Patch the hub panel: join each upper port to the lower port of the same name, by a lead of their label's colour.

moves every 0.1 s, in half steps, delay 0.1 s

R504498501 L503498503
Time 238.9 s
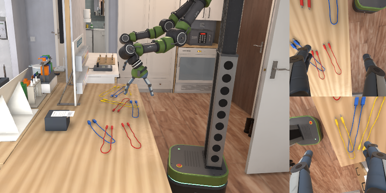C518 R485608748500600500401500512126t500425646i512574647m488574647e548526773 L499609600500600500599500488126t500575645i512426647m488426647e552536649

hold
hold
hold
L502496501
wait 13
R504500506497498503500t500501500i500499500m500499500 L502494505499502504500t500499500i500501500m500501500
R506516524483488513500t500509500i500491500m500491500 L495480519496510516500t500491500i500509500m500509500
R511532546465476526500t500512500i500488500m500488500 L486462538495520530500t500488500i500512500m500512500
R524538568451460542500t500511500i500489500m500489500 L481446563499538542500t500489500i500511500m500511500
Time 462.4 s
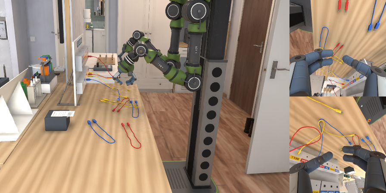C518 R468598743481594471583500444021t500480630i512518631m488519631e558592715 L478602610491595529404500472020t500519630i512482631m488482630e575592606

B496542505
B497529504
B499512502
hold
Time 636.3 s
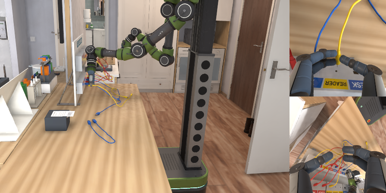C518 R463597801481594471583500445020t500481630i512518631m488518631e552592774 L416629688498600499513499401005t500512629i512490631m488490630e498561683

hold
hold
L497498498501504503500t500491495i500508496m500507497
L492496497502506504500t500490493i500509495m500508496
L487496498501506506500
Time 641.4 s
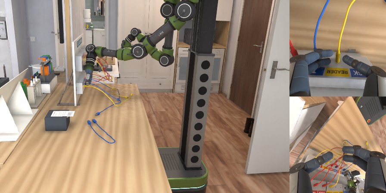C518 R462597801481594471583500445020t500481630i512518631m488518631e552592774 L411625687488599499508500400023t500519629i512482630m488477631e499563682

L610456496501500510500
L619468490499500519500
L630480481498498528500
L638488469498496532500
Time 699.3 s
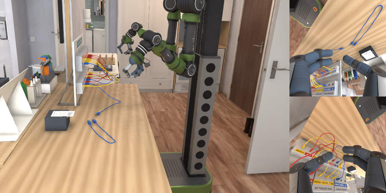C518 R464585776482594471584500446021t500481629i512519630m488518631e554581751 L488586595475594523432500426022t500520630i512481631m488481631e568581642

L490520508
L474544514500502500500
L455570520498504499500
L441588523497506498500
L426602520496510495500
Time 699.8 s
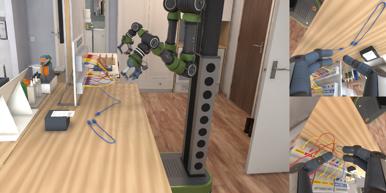C518 R464585776482594471584499446021t500481629i512519630m488518631e554581751 L484591596475594523432500427022t500520630i512481631m488481631e569581643

L417612516494512494500
L407616509494514494500
L401616503493516496500
L397616498492516494500
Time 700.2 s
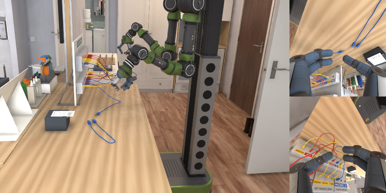C518 R464585776482594471584499446021t500481629i512519630m488518631e554581751 L471608599480595522428501431022t500520630i512481631m488481631e566581640

L398614494492516494500
L399610492493514496500
L403606490493512496500
L410596490495510497500
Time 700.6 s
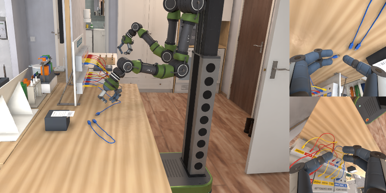C518 R464585776482594471584499446021t500481629i512519630m488518631e554581751 L455627598485597521422501438022t500520630i512481631m488481631e555580635

L422582491
L441562491497504501500
L458544494
L473528496
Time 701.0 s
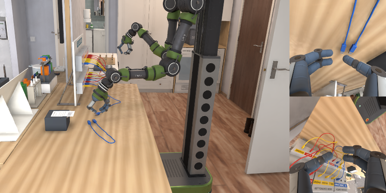C518 R464585776482594471584499446021t500481629i512519630m488518631e554581751 L442641597488597519419502441022t500520630i512481631m488481631e542576630

L484516499
hold
hold
hold
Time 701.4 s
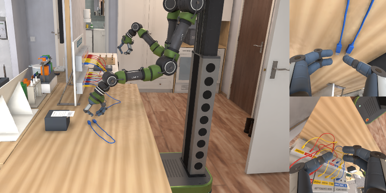C518 R464585776482594471584499446021t500481629i512519630m488518631e554581751 L438645596488597519419501442022t500520630i512481631m488481631e538575629

hold
hold
hold
L503500499
L502500497
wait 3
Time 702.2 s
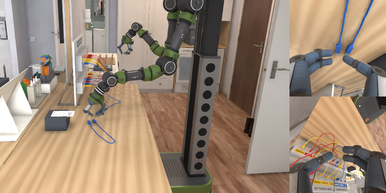C518 R464585776482594471584499446021t500481629i512519630m488518631e554581751 L438645596488597519419501442022t500520630i512481631m488481631e538575629

hold
L503518499500506500500t500498499i500501500m500501500
L504538501500512500500t500494497i500504498m500504498
L506548499500512500500t500497499i500502499m500502499
L503546499t500495497i500505498m500504498
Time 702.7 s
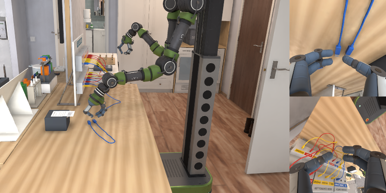C518 R464585776482594471584499446021t500481629i512519630m488518631e554581751 L438648596488597519417501444018t500518629i512482630m488483630e537575628

L503534499t500502501i500500501m500499501
L502526501
L502516501t500503502
L502510501
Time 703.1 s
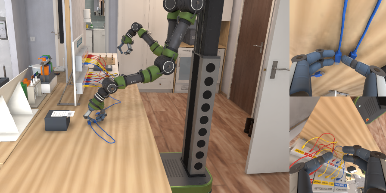C518 R464585776482594471584499446021t500481629i512519630m488518631e554581751 L438654596489597520416501446015t500517628i512484630m488484630e535574627

hold
L503504499t500501501
Lt500501501i500499501
hold
hold
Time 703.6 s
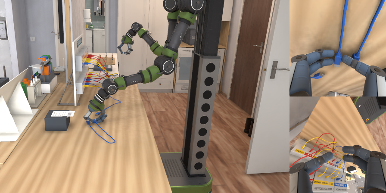C518 R465585776482594471584499446021t500481629i512519630m488518631e554581751 L438655596489597519416501446017t500517629i512484630m488483630e535574627

Lt500496501i500504501m500505500
hold
Lt500495500i500504501m500505500
Lt500501500i500505501m500499500
Lt500498499i500501500m500502499
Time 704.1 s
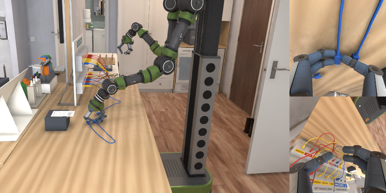C518 R464585776482594471584499446021t500481629i512519630m488518631e554581751 L438655596489597519416501446011t500515630i512487630m488486631e535574627

Lt500494496i500504498m500505497
Lt500489494i500505497m500508496
Lt500489494i500506497
L502498501t500491495i500507497
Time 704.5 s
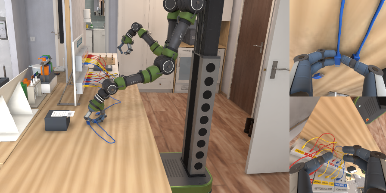C518 R464585776482594471584499446021t500481629i512519630m488518631e554581751 L438655596489598519416501446009t500513628i512487630m488487630e535574627

L503490499
L503480499m500508496
L502470501t500494497i500506496m500507496
L502464501t500496499i500505497m500506497
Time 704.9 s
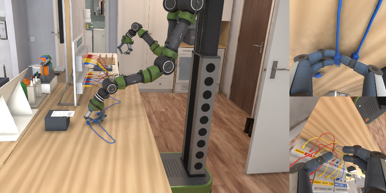C518 R464585776482594471584499446021t500481629i512519630m488518631e554581751 L438654596489597519416501446008t500512628i512487630m488486631e535574627

L503462502
L502462501
L502466501
L500472500
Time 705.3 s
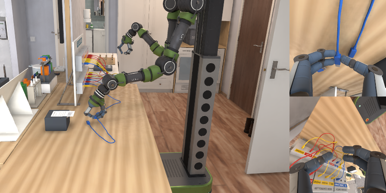C518 R464585776482594471584499446021t500481629i512519630m488518631e554581751 L438648596489597519416501446009t500513628i512487630m488486631e537575628

L500480500
L503488499
L503492499
hold
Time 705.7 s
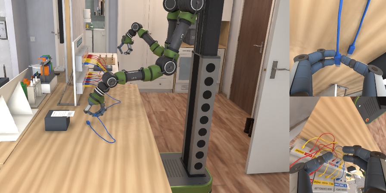C518 R464585776482594471584499446021t500481629i512519630m488518631e554581751 L438645596489597519416501446009t500513628i512487630m488486631e537575628

hold
hold
L509482518500498500500t500494497i500507496m500507496
L516464537500494500500t500491495i500509494m500510494
L523446562501486498500
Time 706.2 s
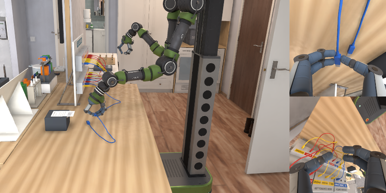C518 R464585776482594471584499446021t500481629i512519630m488518631e554581751 L438644596489597519416501446009t500513628i512487630m488487631e538575628

L528432580503476499500t500490495i500510494
L531428601504466498500
L531428615504458498500t500489494i500511493m500512493
L525434623505452496500t500488493i500513492m500513492
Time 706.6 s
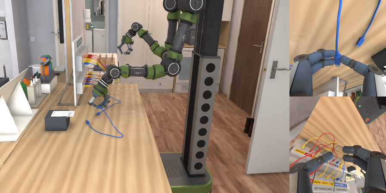C518 R464585776482594471584499446021t500481629i512519630m488518631e554581751 L442635608487597519422502438008t500512628i512487630m488487630e545578634

L519444629507448497500t500487492i500514491m500514491
L510454635507444497500
L504466640508442498500t500487493m500514492
L490476643508440498500
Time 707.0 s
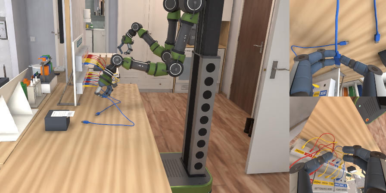C518 R464585776482594471584499446021t500481629i512519630m488518631e554581751 L445626628484597518442505419007t500512627i512487630m488487630e550579640

L476484646508438498500
L460494645508440498500
L442500639507442500500
L425510625507448500500t500491496i500512492m500512493
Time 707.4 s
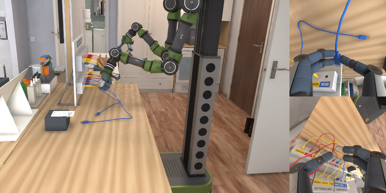C518 R464585776482594471584499446021t500481629i512519630m488518631e554581751 L442623651479597516471509405007t500512627i512487630m488487630e544578645

L413516608506456502500t500492497
L411522582506466502500t500490496i500513492
L414522555504476501500t500488494i500514491m500514492
L430520532t500487493m500514491
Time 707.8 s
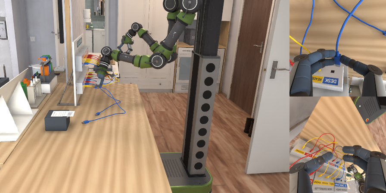C518 R464586777482594471584499446021t500481629i512519630m488518631e554581751 L429626669475596513497512401008t500512628i512487630m488487630e526570654

L447514517i500514490
L466510508
L479506503
L488502499t500491496i500512492m500512493
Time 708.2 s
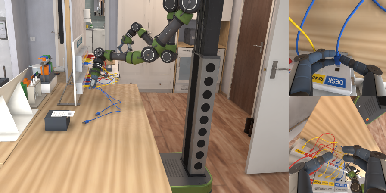C518 R464586777482594471584499446021t500481629i512519630m488518631e554581751 L418629674475596513502514401007t500512628i512487630m488487630e514562658

Lt500493498i500511493m500511494
Li500511492
Lt500492497
hold
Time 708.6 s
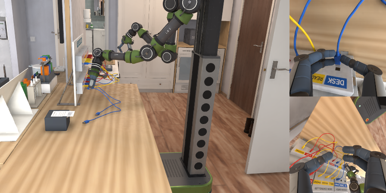C518 R464586777482594471584499446021t500481629i512519630m488518631e554581751 L417629674475596513502514401008t500513629i512487630m488487630e513561659

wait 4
L502498497
hold
hold
L494498498498496503500
L487498498497496508500
L484498499497496508500
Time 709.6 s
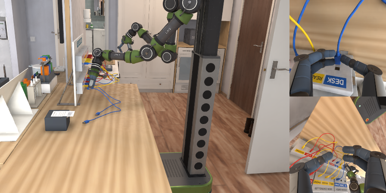C518 R464585777482594471584499446021t500481629i512519630m488518631e554581751 L416629673473596512503513401008t500513630i512487630m488487630e512561659

L485498497
L485498497
L485498497
L486498495
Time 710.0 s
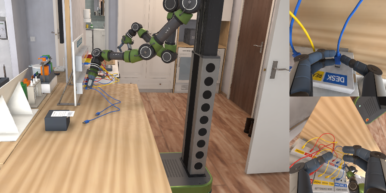C518 R464586777482594471584499446021t500481629i512519630m488518631e554581751 L414629673471595511504512401008t500513630i512487630m488487630e511560659

L488498497
Lt500490494i500512492m500510494
Lt500488493i500513491m500511493
Lt500487492i500514491m500512493
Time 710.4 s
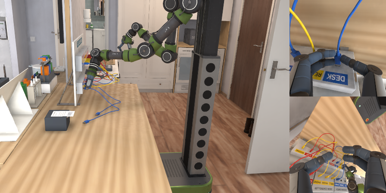C518 R465585777482594471584499446021t500481629i512519630m488518631e554581751 L412629673471595511504512401008t500513629i512487630m488488630e509558660

Lt500486492i500515490m500513492
hold
hold
L491498496t500481487i500519487m500517489
L483498493t500480485i500520485m500518488
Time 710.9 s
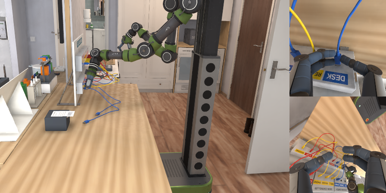C518 R464586777482594471584499446021t500481629i512519630m488518631e554581751 L412629673471595511504512401008t500513629i512487630m488488630e508557660

L476496493t500479485i500521485m500519488
L474498492t500480486
L476498493
Lt500479483i500519489m500519489
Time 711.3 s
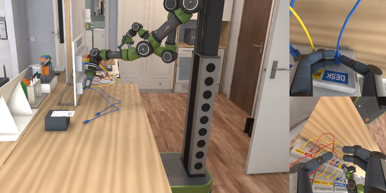C518 R465585777482594471584500446021t500481629i512519630m488518631e554581751 L410629673471595511504512401007t500512628i512487630m488487630e505555660

L491498496
L498498496
L499498497
hold
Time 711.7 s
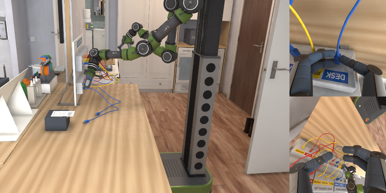C518 R465585777482594471584499446021t500481629i512519630m488518631e554581751 L410629673471595511504513401007t500512627i512487630m488487630e506555660

hold
hold
hold
Lt500488492i500510495m500510495
Lt500500499i500501500m500501500
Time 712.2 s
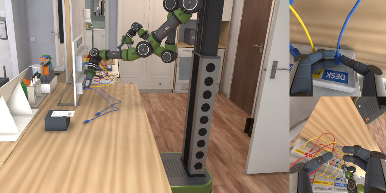C518 R464585777482594471584499446021t500481629i512519630m488518631e554581751 L410629673471595511504513401008t500512628i512487630m488486630e507556660

Lt500502500i500499500m500499500
Lt500502500i500497500m500498500
Lt500503500i500496500m500497500
Lt500503500i500496500m500497500
Li500497500
hold
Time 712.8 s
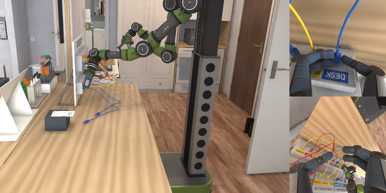C518 R464586777482594471584499446021t500481629i512519630m488518631e554581751 L409630673471595511504512401015t500516628i512483630m488483631e506555660

L514488497t500502501m500499500
L532470495
L559454492t500502501
L589444483
